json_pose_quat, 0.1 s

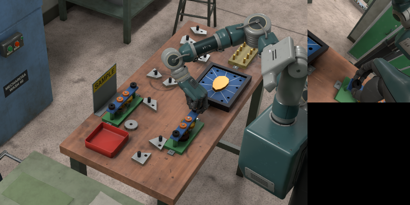R 437 -119 87, -1 2 -100, -98 -21 0, 17, tips 16 31 124, 24 63 125, 6 64 125, -10 40 61, -21 40 55. Base. Camera -361 1112 1347, 48 -59 -65, -76 -65 3
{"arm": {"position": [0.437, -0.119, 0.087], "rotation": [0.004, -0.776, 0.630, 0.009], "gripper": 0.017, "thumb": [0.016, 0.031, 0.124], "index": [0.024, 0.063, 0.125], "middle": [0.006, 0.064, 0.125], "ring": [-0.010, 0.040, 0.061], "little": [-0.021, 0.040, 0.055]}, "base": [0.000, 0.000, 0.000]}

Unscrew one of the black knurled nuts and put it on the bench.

{"arm": {"position": [0.437, -0.118, 0.087], "rotation": [0.003, -0.915, 0.404, 0.006], "gripper": 0.003, "thumb": [0.016, 0.051, 0.117], "index": [0.022, 0.052, 0.121], "middle": [0.006, 0.054, 0.121], "ring": [-0.010, 0.040, 0.058], "little": [-0.021, 0.040, 0.053]}}
